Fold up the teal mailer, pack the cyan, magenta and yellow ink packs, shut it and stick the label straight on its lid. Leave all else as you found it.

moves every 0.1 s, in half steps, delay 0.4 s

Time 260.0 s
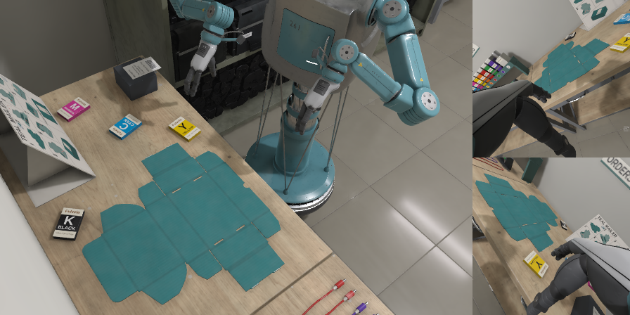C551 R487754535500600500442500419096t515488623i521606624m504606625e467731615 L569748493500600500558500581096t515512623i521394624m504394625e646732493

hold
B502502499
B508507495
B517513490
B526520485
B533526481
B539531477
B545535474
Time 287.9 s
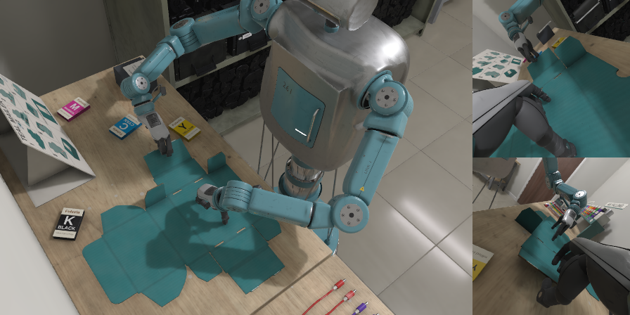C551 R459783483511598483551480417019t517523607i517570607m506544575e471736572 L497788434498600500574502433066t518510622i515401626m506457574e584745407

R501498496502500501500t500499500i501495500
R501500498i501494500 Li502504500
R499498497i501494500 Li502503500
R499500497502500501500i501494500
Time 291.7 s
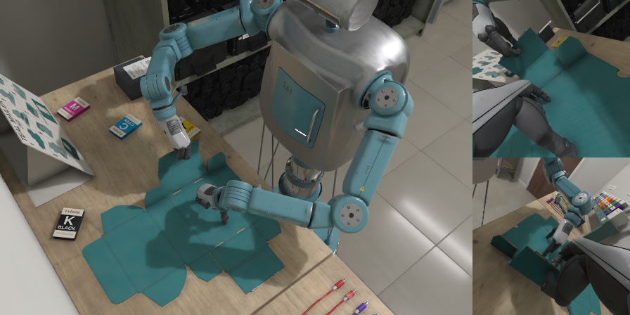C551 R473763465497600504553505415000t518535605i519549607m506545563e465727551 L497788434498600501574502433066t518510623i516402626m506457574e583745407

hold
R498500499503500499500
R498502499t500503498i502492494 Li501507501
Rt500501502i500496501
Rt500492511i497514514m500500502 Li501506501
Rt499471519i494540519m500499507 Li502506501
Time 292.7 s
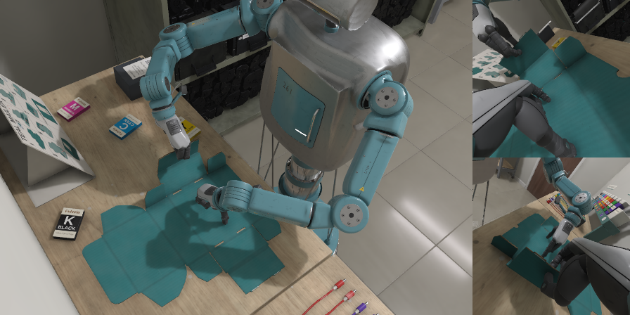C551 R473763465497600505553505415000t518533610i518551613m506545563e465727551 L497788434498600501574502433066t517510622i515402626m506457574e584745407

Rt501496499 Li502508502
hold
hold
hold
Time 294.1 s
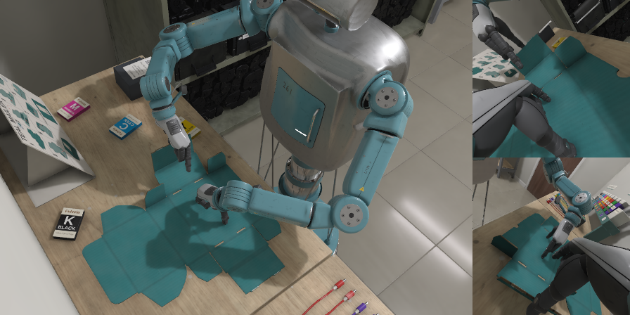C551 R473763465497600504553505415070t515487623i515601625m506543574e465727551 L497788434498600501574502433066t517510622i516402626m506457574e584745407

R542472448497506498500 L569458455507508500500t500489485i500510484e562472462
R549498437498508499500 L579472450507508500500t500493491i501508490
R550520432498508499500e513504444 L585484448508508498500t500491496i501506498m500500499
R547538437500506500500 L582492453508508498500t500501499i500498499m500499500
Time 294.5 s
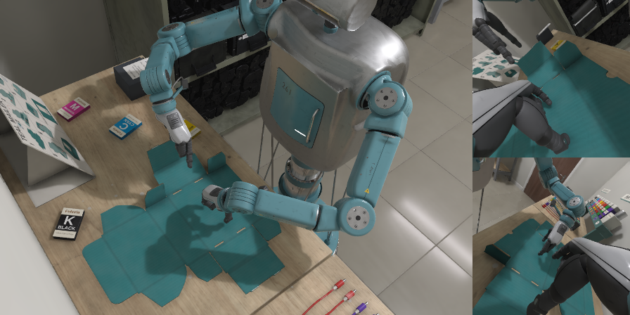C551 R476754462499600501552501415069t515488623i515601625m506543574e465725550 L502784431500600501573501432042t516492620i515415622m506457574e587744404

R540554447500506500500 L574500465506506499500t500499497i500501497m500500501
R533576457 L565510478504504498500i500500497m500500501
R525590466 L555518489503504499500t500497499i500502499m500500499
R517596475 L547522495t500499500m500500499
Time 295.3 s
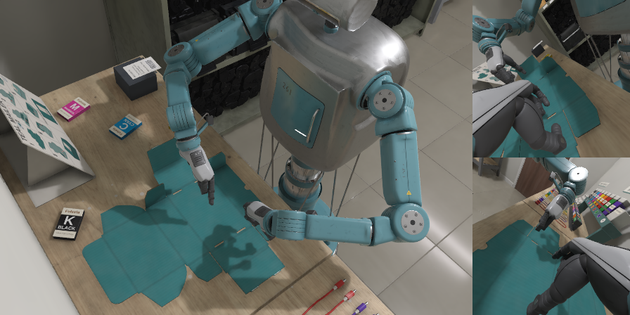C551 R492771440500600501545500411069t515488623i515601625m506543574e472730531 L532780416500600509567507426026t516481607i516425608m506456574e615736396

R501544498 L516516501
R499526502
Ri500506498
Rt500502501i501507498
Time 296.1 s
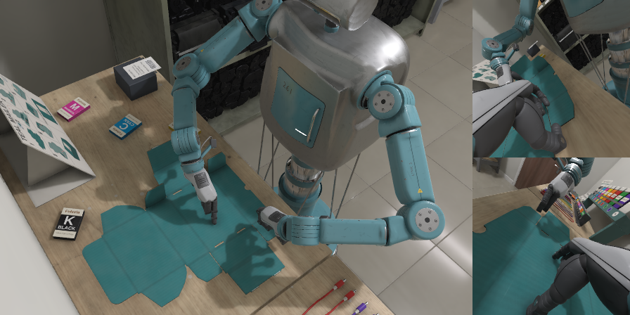C551 R494789437500600498546499411071t515486622i515601625m506543574e478740529 L541786417500600509567507426026t516481607i516424608m506456575e624736397

Rt500504501 L497502498
Rt500505501i501501500
hold
Ri500499501
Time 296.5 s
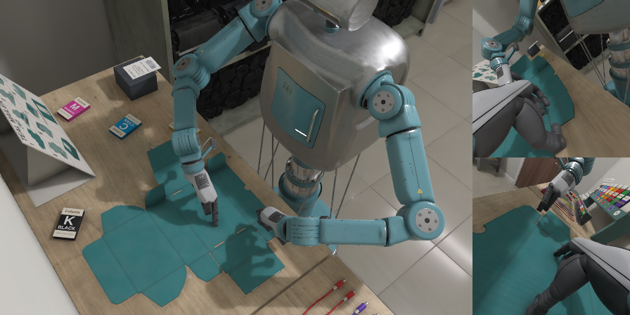C551 R494789437500600500545500411075t515486622i515608623m506543574e478739528 L541786417500600509567507426026t516481607i516424608m506456575e624736396

Rt500506502i500498501
Ri500497501
Ri500497501
Rt500507501i500497501
Ri500496501 L498510499
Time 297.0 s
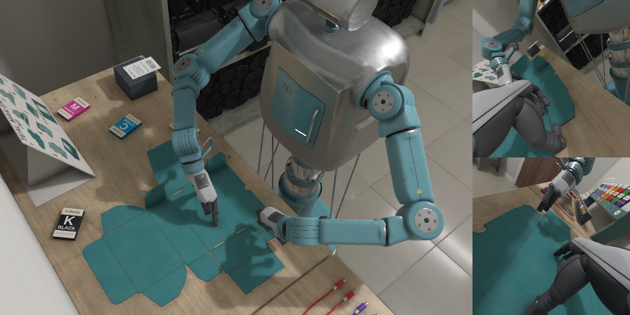C551 R494789437500600500545500411075t515486622i515609622m506543574e478739528 L541786417500600509567507426026t516481607i516424608m506456575e624736397

Rt500508501i500495502 L497522501
Rt500507501 L497530501
Rt500506501i501493503 L496530502
L491522506
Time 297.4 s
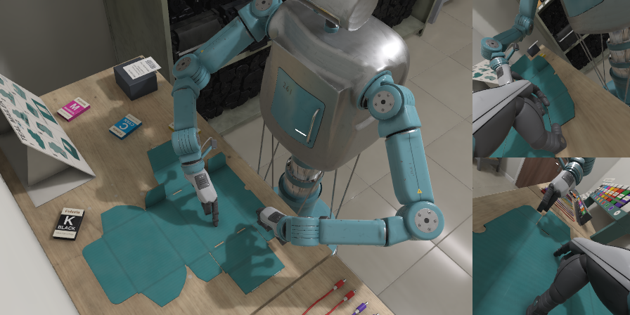C551 R494789437500600500545500411075t515486622i515609622m506543574e478739528 L541786417500600509567507426026t516481607i516424608m506456575e624736397

Ri500492502 L488508511
Ri500492503 L489490509
L493476507
Rt499507501i500491503 L492464509
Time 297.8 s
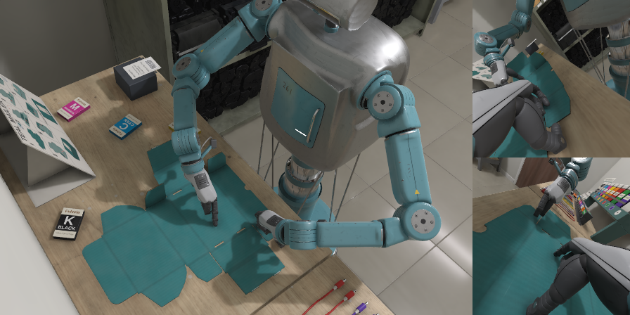C551 R494789437499600500546501411075t516486622i515608623m506543574e478739528 L540792417501600509567507426026t516481607i516424608m506456575e624738398

L486456514t500499499
L476450529
Ri501493502 L462444547
R498524506 L448456567t500497498
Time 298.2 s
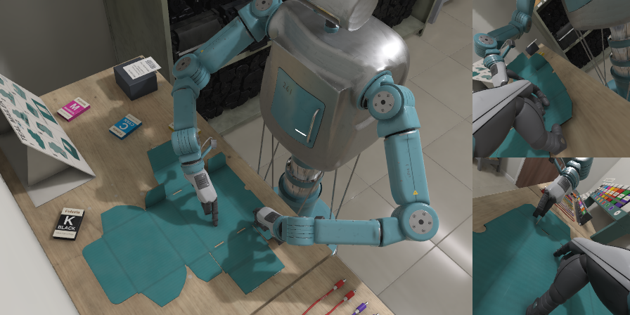C551 R494789437500600500546500411075t516486622i515607623m506543574e478739528 L539789419501600509567506426027t516482607i516424608m506456575e622738398

L437480583
L437520583t499497499
L446556570
Rt501506502i501496502 L463576548501498498500t499503501
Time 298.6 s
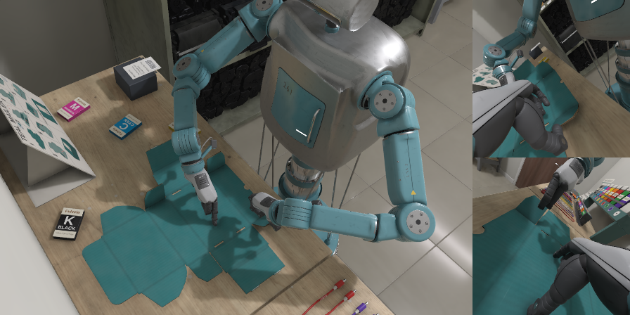C551 R494789437500600499546500411072t514487621i515604624m506543574e478739528 L534778425500600508567506426028t517483607i516424608m506456575e619737396

L475570534t500502501
Ri501496501 L486548517t500502501
Rt501506501 L494520506t500502501
Rt502506501i501496501
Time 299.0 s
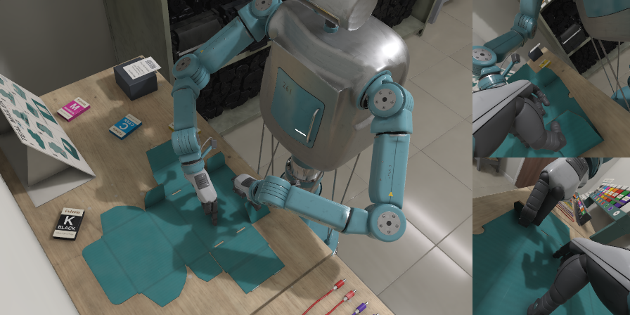C551 R494789437500600500545500411072t514487622i515604624m506543574e478739528 L522782441501600509567506426024t516479605i516424608m506456575e605743400

Ri501496502
Ri501495502 L508490491
L522474481
L530462477t500501500
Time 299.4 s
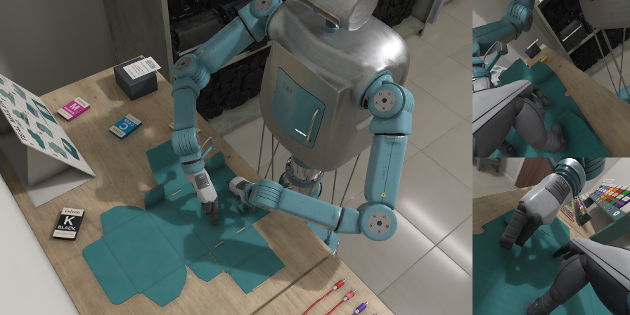C551 R494789437500600500545500411072t514487622i515605624m506543574e478739528 L520790444501600509567506426026t516481606i516424608m506456575e602748404

L530460477
Rt502505501 L518474483
L506490492t500499500
hold
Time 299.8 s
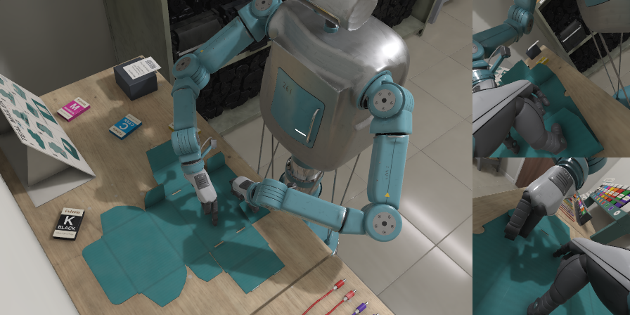C551 R494789437499600500546500411072t515488622i516606624m506543574e478739528 L523786442501600509567506426027t516482606i516424608m506456575e604747402

Lt501499500
Lt500499500
hold
hold
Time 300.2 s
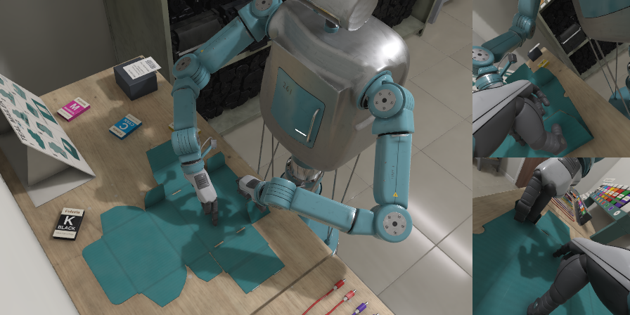C551 R494789437499600500546500411072t515488622i516606624m506543574e478739528 L526782440501600509567506426027t516482606i516424608m506456575e608743400

Rt503504501
hold
hold
Ri500495501
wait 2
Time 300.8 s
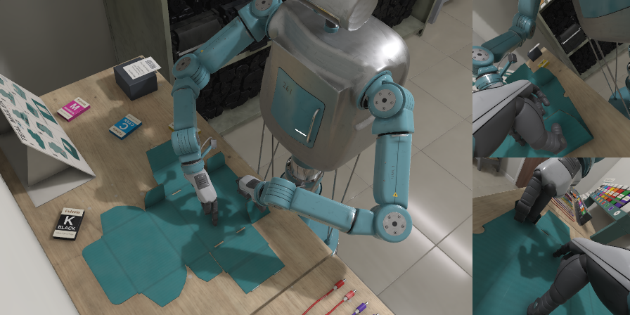C551 R494789437499600500546500411072t515488622i516606624m506543574e478739528 L526782440501600509567506426026t516481607i516424608m506456575e608743400

Ri500493502
Ri500494502
hold
Ri500493502
Ri500491502
Ri500489503
Ri500487503
Ri501485504
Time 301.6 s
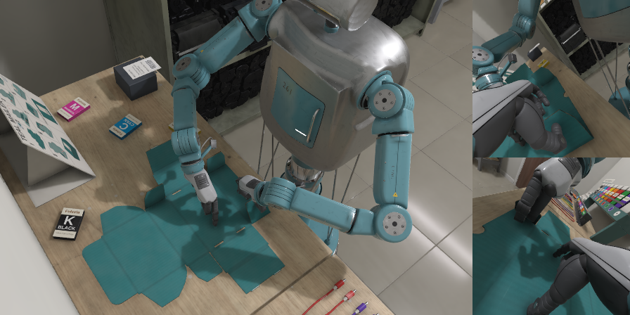C551 R494789437500600500546500411072t515487622i515605623m506543574e478739528 L526782440501600509567506426026t516481607i516424608m506456575e608743400

Ri501485504
Ri501484504
Ri501485503
Rt504506501i501486503
hold
Ri501485503
hold
Rt503505501
hold
Ri501485503
hold
Rt502505501
hold
Lt500501500
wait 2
Lt500499500
Lt500499500
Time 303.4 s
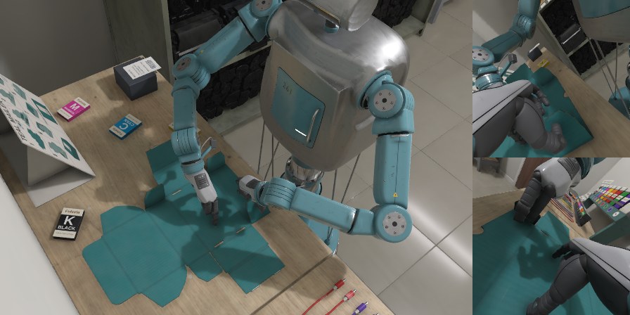C551 R494788436500600499546499411070t516488622i515602624m506543574e478739528 L526782440501600509567506426026t516481606i516424608m506456575e608743400

hold
hold
Rt501505501
hold
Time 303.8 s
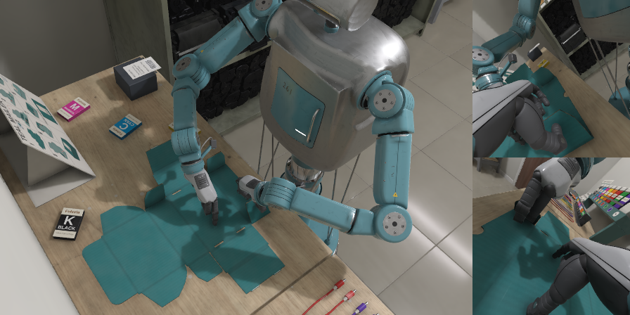C551 R494788436500600499546499411070t516488622i515602624m506543574e478739528 L526782440501600509567506426027t516482607i516424608m506456575e608743400

hold
L498500499
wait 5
L501502498i500501500
L509500494495500497500t501495500i501505500
L515500488488500492500
L518500488485502490500i500505500
L518500488484502492500i500505500
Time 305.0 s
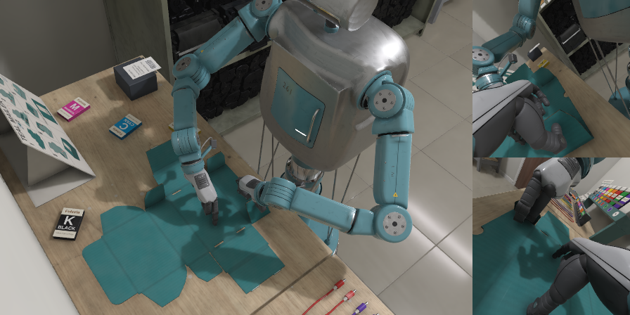C551 R494788436500600499546499411070t515488622i515602624m506543574e478739528 L526782440501600509567506426026t516481606i516424608m506456575e608743399

L518500488484500492500i501505500
L521500487483500489500t500498500i501505500
L521500487483500489500t500497500i501505500
L519500486484500492500t500496500i500505500
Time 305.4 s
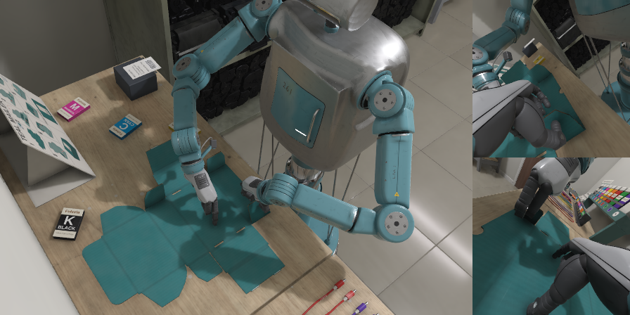C551 R494788436500600499546499411070t515488622i515602624m506543574e478739528 L530781437506600501567497426019t517477607i517430608m506456575e609742398

L518500488485500490500t500496500i500505500
L518500488487500491500t500496500i500505500
Rt501505501 L510500492492500494500t501496500i501505500
Lt501496500i501505500e499492494
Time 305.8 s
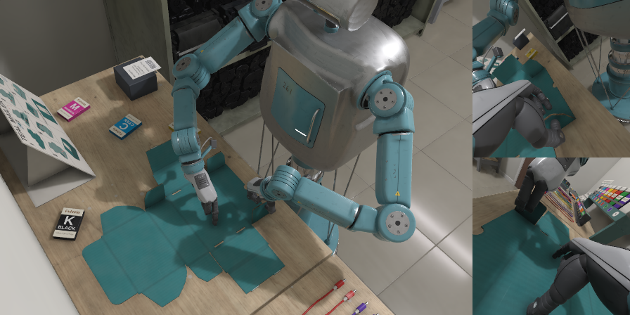C551 R494788436500600499546499411070t515488622i515602624m506543574e478739528 L535781435513599489566483427013t517474607i518437608m506456575e609739397

Ri502486503 Lt500496500i500505500
L498500499t500496500i500505500
Lt500496500i501504500
Lt500496499
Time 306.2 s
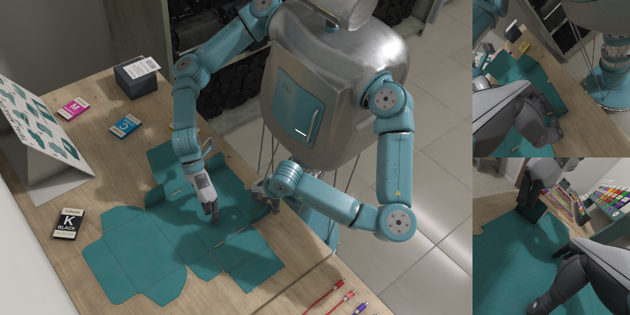C551 R494788436500600499546499411070t515488622i515602624m506543574e478739528 L538781432517597481565474429005t518469607i519443608m506456575e609738396

Lt500500499i500502499
Lt500498497i500504497m500500498
Lt501495496i501507495m500500497
Ri501486503 Lt501493496m500500497
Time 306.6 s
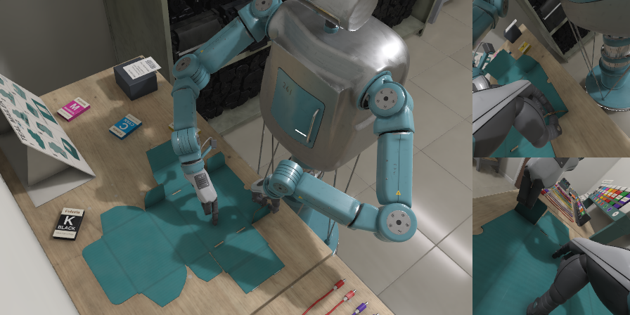C551 R494788436500600499545499411070t515488622i516602625m506543574e478740528 L538781432517597481565474429000t518465607i519447609m506456575e608737395

Rt500505501 Lt501493497i502508496m500500497
Lm500500497
Ri501487503 Lm500500497
Lm500500497
hold
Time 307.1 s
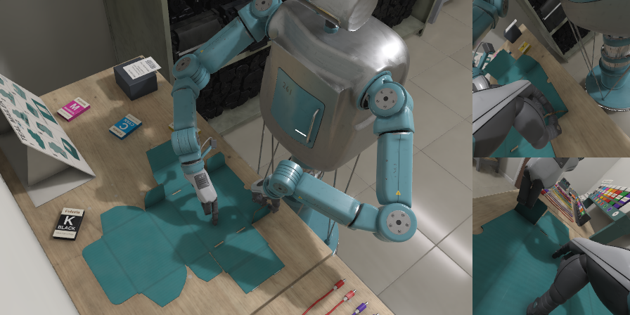C551 R494788436500600499545499411070t515488622i516602625m506543574e478740528 L538781432517597481565474429000t518465606i519448608m506456572e608737396

Ri501488503 Lt501492496i497507495m500500497
hold
Lm500500497
Ri501488502
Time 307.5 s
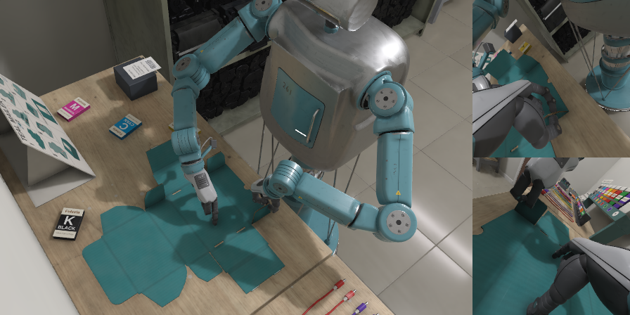C551 R494788436500600499545499411070t515488622i516602625m506543574e478740528 L538781432517597481565475429000t518465607i524449608m506456568e608737396

hold
Ri501489502 Lt502492495i496507495m500499499
Ri501487503 L496496495
Ri501486503 L483484486502502497500
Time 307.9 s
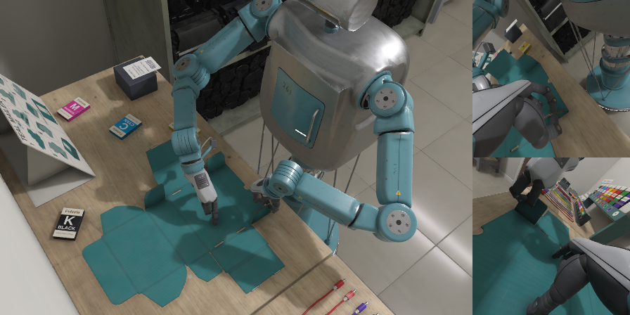C551 R494788436500600499545499411070t515488622i516602625m506543574e478740528 L538781432517597481566475429000t518466607i525449608m506456565e608737396

L469476474503502495500
Ri501487503 L459476468503500495500
L456480466503500495500t501491496i498506498
L454488464503500495500
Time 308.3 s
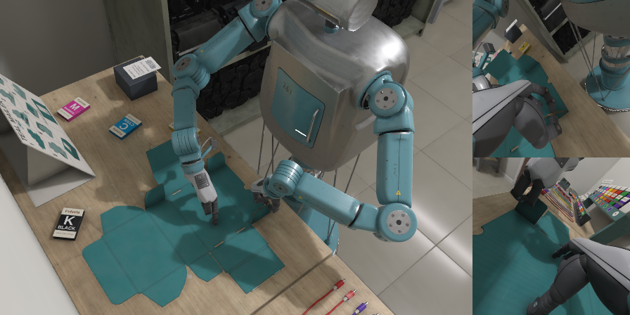C551 R494788436500600499545499411070t515488622i515602625m506543574e478740528 L538781432517597481565475429000t518465607i523449607m506455563e608737395

Ri502488502 L452496463504500493500
L452506463504500493500i501504498
L454516464503500495500
Ri503486504 L457522467502500494500
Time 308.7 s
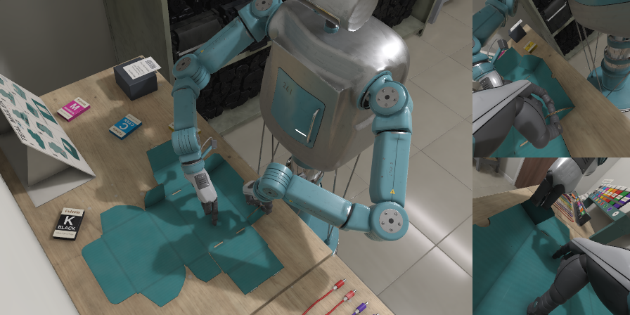C551 R494788436500600499545499411069t515488622i515602625m506543574e478740528 L531776427521597484564474428000t520466607i521450606m506455563e601735395

L465524474
Ri503488503 L478518486501500498500
Ri502490502
Ri501492501
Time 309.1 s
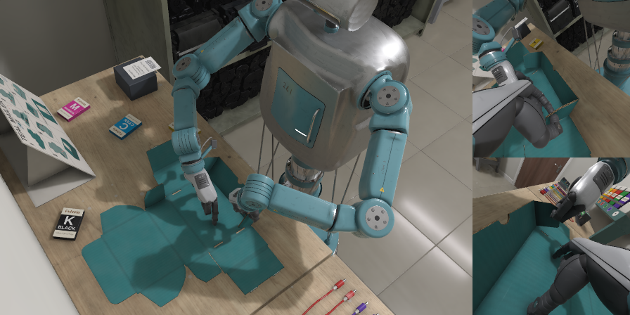C551 R494788436500600499545499411069t515489622i515602624m506543574e478740528 L522776420525596487563474427000t520465607i520449607m506455563e592734396

Ri501494501
Ri501496501
Ri502497500
Ri502498500
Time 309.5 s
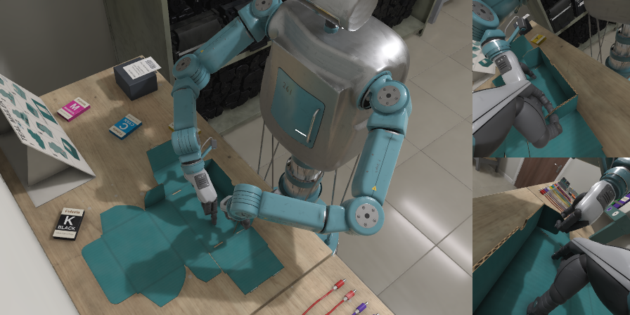C551 R494788436500600499545499411068t515488622i516599626m506543574e478740528 L518779417526596488562474426000t519465607i520449607m506455563e588734398

Ri502500500
Ri502501500
Rt501504500
Ri501502499
hold
Ri501502500
Ri501503499 Lt500493496
L501504498t500497498i500502499
Ri501502500 L503502499t500501500i500499500
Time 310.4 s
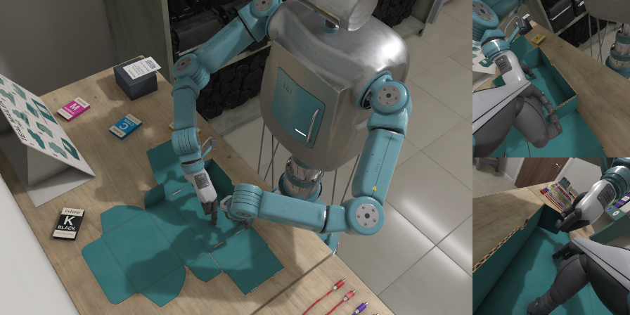C551 R494788437500600499545500411068t515489622i516602625m506543574e478739528 L518779417526596488562474426000t519465607i520449607m506455563e588734398

L502500501
Ri501502499 L503498502t500502500i500498500
L508494506497500501500t500503500i500498500
Ri501503499 L516492513496500502500t500506500i499491500m500501504
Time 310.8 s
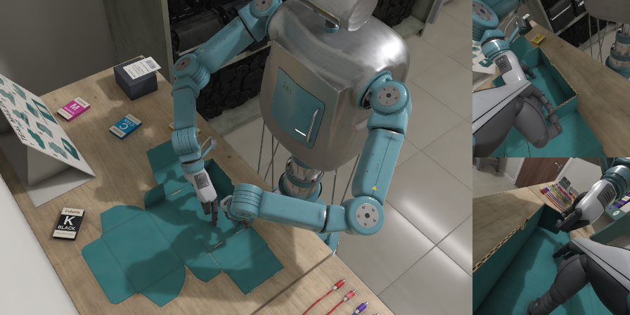C551 R494788437500600500545500411069t515490622i516604624m506543574e478739528 L518779417526596488562474426000t519465607i520449607m506455563e588734398

L521490516498500503500t498510500i498486500m500500506
Ri501504499 L522490514t497513501i497483500m500500506
L523492516499500502500t497510501i498486500m500500506
Ri501504499 L522494517498500503500t499505500m500501505
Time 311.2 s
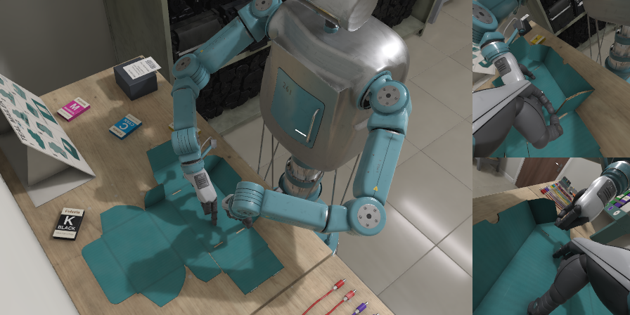C551 R494789437500600500545500411068t515490622i516603624m506543574e478739528 L520778418526596487563473427002t519468607i520447607m506455563e589734397

L515480510t500501499
Ri501503499 L504460498501500503500
Rt502502501 L494456484504498505500m500500501
L490464472508498510500
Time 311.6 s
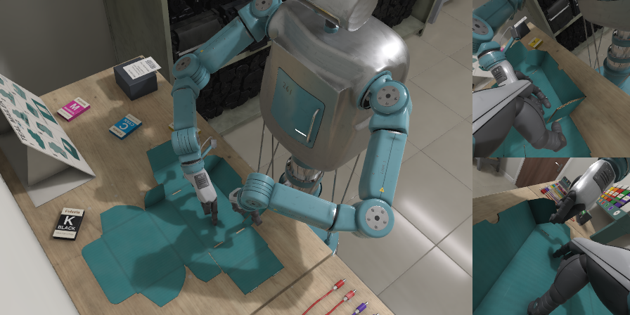C551 R494789437500600500545500411069t515490622i516605624m506543574e478739528 L524776422524596486563473427024t517481607i517429607m506456570e594734396

L488482456513500516500
L483498443516500520500
L478512432518498524500
Ri500501499 L471522428517498526500
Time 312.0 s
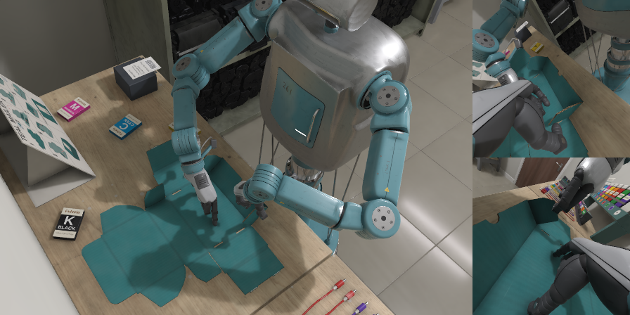C551 R494789437499600500545501411070t515490622i516606623m506543574e478739528 L526769422521597486564475427026t517482607i517425607m506457574e596732394

L464534428511500524500
L453542433504500522500
Ri500498501 L446550437499500519500
Ri500497501 L441556441493500517500
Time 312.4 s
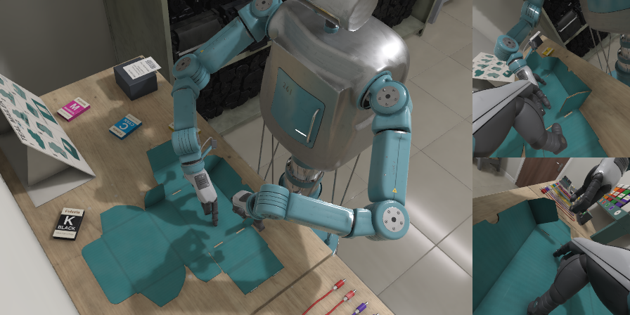C551 R494789437499600501545501411070t515490622i516607623m506543574e478739528 L522767412507600496567492426026t517482606i517425607m506457574e601732394

Rt503502500i501496501 L437558443490500515500
Ri501498500 L433558446488500514500
Ri501497501 L452544461491500511500
Ri500494502 L478520483
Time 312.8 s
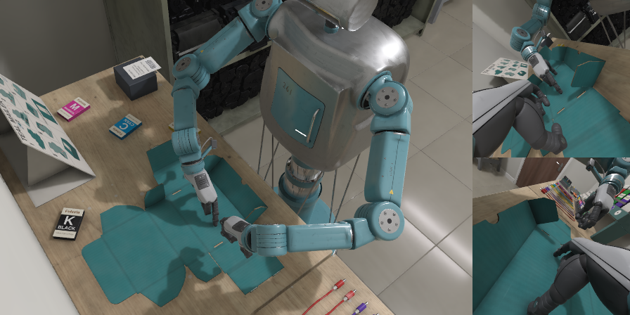C551 R494789437499600501546501411070t515490622i515607623m506543574e478739528 L513775398491600502567507426026t517482606i517425607m506457574e598736396

Ri500492503
Ri500489504 L498500499498500499500
Ri500488504
Rt503503501i500486504
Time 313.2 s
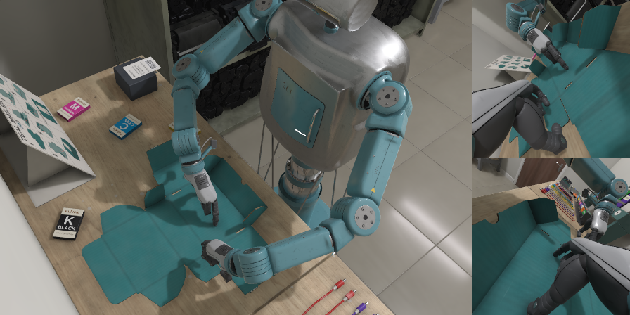C551 R494789437499600500546501411071t516489622i516607622m506543574e478739528 L501786387482598496566509426026t517482606i517425607m506457574e585737400

hold
Ri501487503
Ri501487503
hold
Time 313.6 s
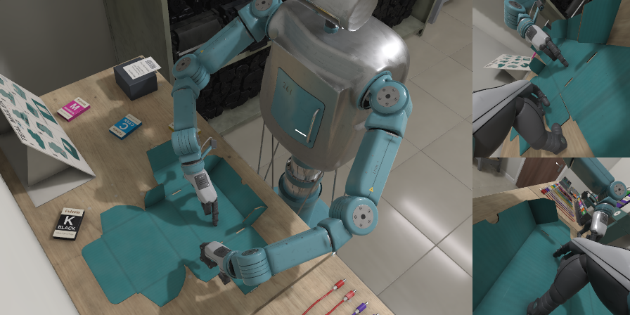C551 R494789436500600500546500411070t516489622i515605624m506543574e478739528 L500786386482598495566508426026t517482606i517425607m506457574e585737400

Ri501487503
hold
hold
hold
hold
hold
hold
hold
Rt504504501
hold
hold
Ri501487503
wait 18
L494524501
L490542501500502500500
Ri502487503 L487534508
L485510512
L491490511
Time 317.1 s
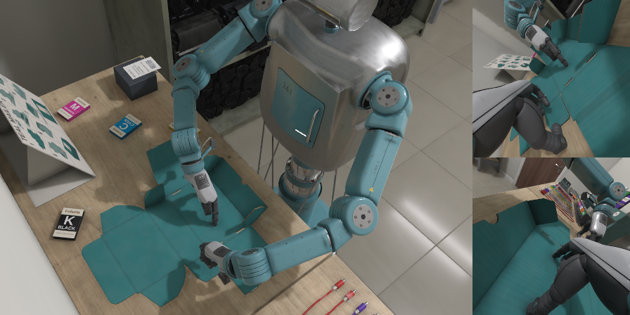C551 R494789436500600499546499411070t516488622i515603624m506543574e478739528 L500786386482598495566508425026t517482606i517425607m506457574e585737400

Ri501487503 L493474507
L491462511e505484489
L483454518t500498499
L472448534
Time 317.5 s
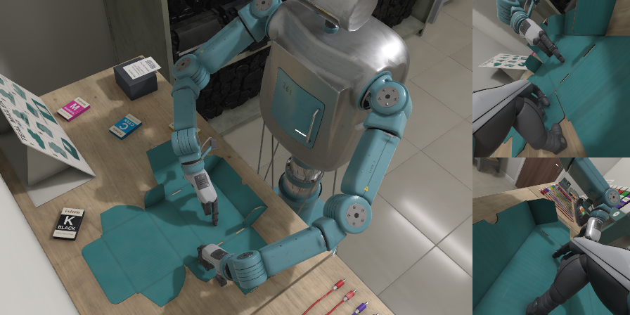C551 R494788436500600499546499411070t516488622i516603625m506543574e478739528 L498792388481598495565509425026t517482606i517425607m506457574e582738403

L460448553
L445462572t500497499
Rt501504500 L438486581
Rt501504500 L439528580
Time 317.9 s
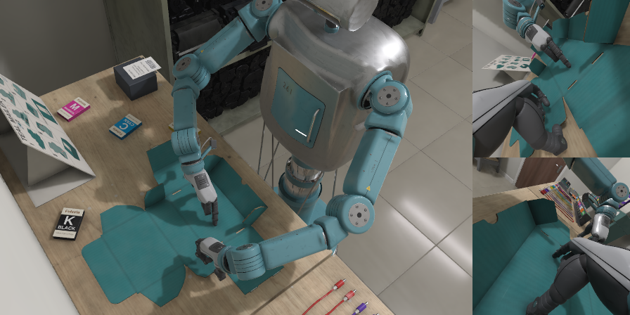C551 R494788436500600499546499411070t516488622i516603625m506543574e478739528 L497785389482598494566508425028t517483607i517425607m506457574e582736401

Rt500505500 L448562567
L466580544t500503501
L476568529t500502501
Rt500504501 L488544514
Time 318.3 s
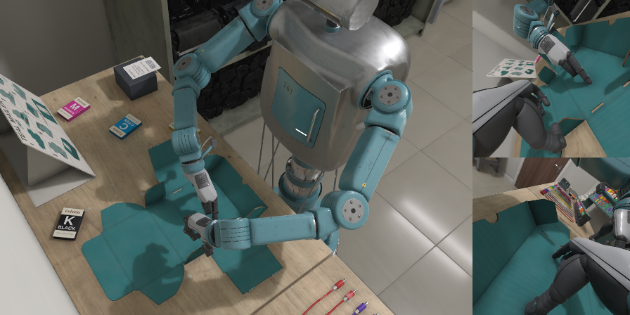C551 R494788437500600498545499411070t518488622i515601625m506543574e478739528 L487775402481598494565508425024t516480606i517425607m506457574e577734403

Rt500504501 L495518504t500502501
Rt499505501 L498504499
L501502496
Rt499505501i501489502 L504488483
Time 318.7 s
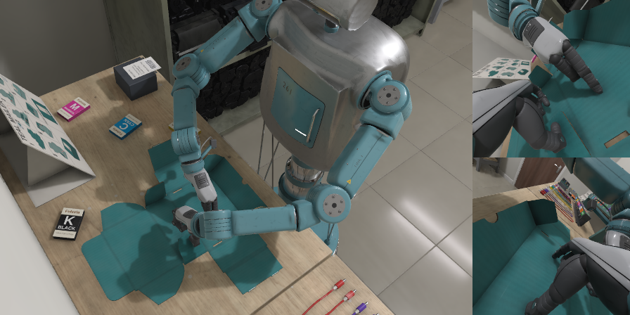C551 R494788437500600499545499411069t518488621i516602625m506543574e478740529 L479788413482598495565508425024t516480606i517425607m506457574e570739410

L508472469
Rt498505501 L508460462t501501500
L510462463
L506476477
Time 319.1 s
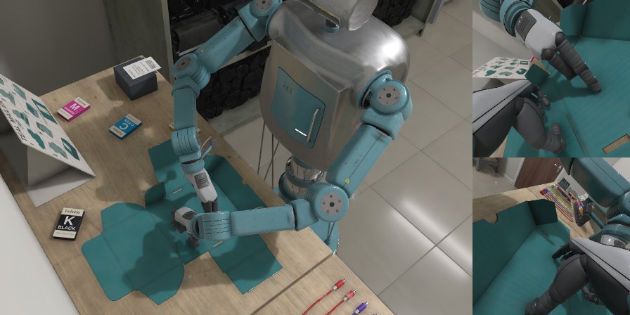C551 R494788437500600499545499411069t518488621i516601625m506543574e478740529 L479789413482598495565508425026t516481607i517425607m506457574e570739411

Lt500499500
Rt498505501 Lt499499500
Rt497505501 L498502496
hold
